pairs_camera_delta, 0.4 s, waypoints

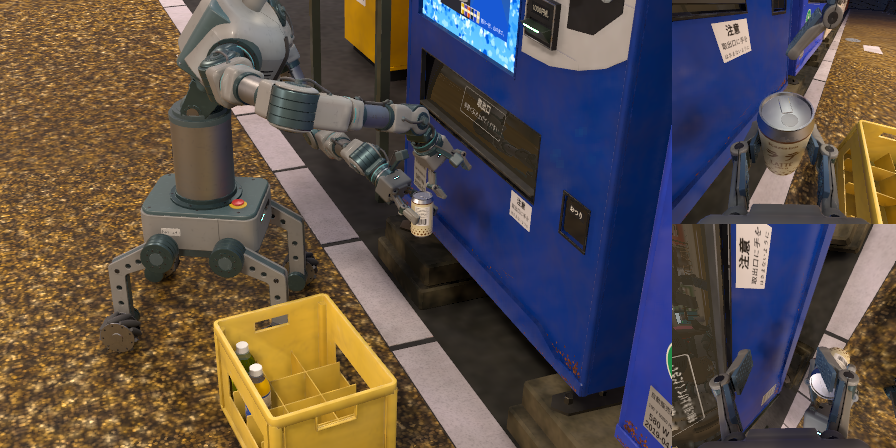R 276 -102 2189, 51 59 63, -65 74 -16, 79. L 212 -25 2263, 63 64 -44, -74 33 -59, 52. Base. Camera 1561, -1 -87 -48

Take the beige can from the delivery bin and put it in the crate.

R: position x=-47 y=-2 z=+25 rotation rx=-13.5 ry=-15.3 rz=+16.5 | L: position x=+0 y=-1 z=+0 rotation rx=+0.0 ry=+0.0 rz=+0.0 grip=-7 | base forward=+0 left=+0 turn_left=+0.0
